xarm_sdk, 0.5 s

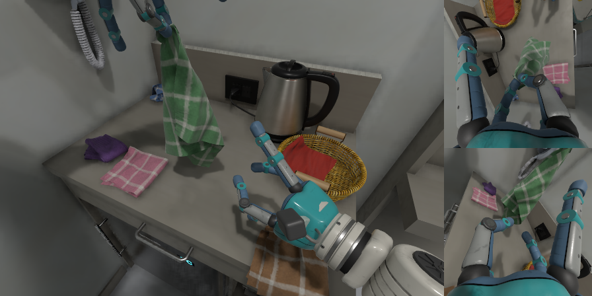R 379 25 286, 59 80 -6, 80 -59 0, 23, tips 0 -18 123, 91 0 113, 0 18 123, -96 0 108. L 461 166 470, 35 -28 -89, -92 -27 -28, 0, tips 0 9 124, 85 0 117, 0 -4 123, -76 0 122. Base. Head 13 41. Camera 158 19 533, 73 16 -66, 22 -98 0
right.set_servo_cartesian([378.7, 24.6, 286.1, 175.9, -86.8, 57.7])
right.set_gripper_position(158)
right.move_thumb(0.0, -18.4, 123.2)
right.move_index(91.1, 0.0, 113.0)
right.move_middle(0.0, 18.4, 122.9)
right.move_ring(-96.4, 0.0, 108.5)
left.set_servo_cartesian([460.7, 165.7, 470.3, -162.8, -20.7, -79.8])
left.set_gripper_position(0)
left.move_thumb(0.0, 8.8, 123.7)
left.move_index(85.2, 0.0, 117.4)
left.move_middle(0.0, -4.1, 123.2)
left.move_ring(-75.8, 0.0, 121.9)
base.move(0.0, 0.0, 0.0)
head.move(12.5, 41.3)

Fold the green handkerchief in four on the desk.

right.set_servo_cartesian([378.7, 24.4, 286.0, 176.3, -86.8, 57.3])
right.move_thumb(0.0, -18.9, 122.5)
right.move_index(94.7, 0.0, 109.4)
right.move_middle(0.0, 18.5, 122.9)
right.move_ring(-96.7, 0.0, 108.3)
left.set_servo_cartesian([460.9, 166.5, 470.4, -171.3, -25.2, -58.4])
left.set_gripper_position(2)
left.move_thumb(0.0, -0.6, 118.0)
left.move_index(85.0, 0.0, 117.9)
left.move_middle(0.0, 8.8, 115.3)
left.move_ring(-75.5, 0.0, 122.0)
head.move(12.6, 41.4)
